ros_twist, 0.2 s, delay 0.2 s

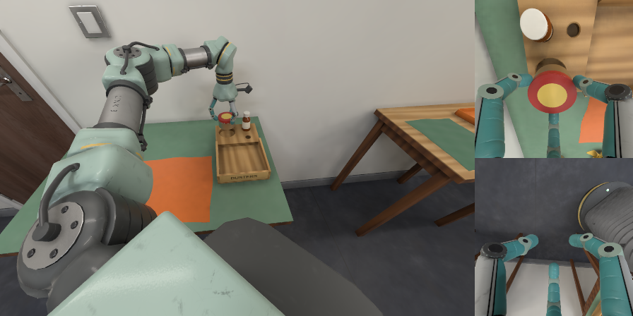R 348 -420 215, 0 0 -100, -33 94 0, 54, tips 0 -35 146, 30 17 147, -30 17 147. L 549 455 113, -1 -1 -100, -29 -96 1, 69, tips 0 40 146, 38 -22 146, -38 -22 146. Base. Head 37 47. Camera 89 48 519, 54 41 -73, 60 -80 0

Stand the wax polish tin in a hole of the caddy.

right_twist: {linear: {x: 0.000, y: 0.000, z: 0.000}, angular: {x: 0.00, y: 0.00, z: 0.00}}
right_gripper: {position: 0.054}
right_thumb: {thumb_x: 0.000, thumb_y: 0.000, thumb_z: 0.000}
right_index: {index_x: 0.000, index_y: 0.000, index_z: 0.000}
right_middle: {middle_x: 0.000, middle_y: 0.000, middle_z: 0.000}
left_twist: {linear: {x: 0.000, y: 0.000, z: 0.000}, angular: {x: 0.00, y: 0.00, z: 0.00}}
left_gripper: {position: 0.054}
left_thumb: {thumb_x: 0.000, thumb_y: 0.000, thumb_z: 0.000}
left_index: {index_x: 0.004, index_y: -0.007, index_z: 0.000}
left_middle: {middle_x: 0.005, middle_y: -0.002, middle_z: 0.000}
cmd_vel: {linear: {x: 0.000, y: 0.000}, angular: {z: 0.00}}
head: {pan: 0.00, tilt: 0.00}
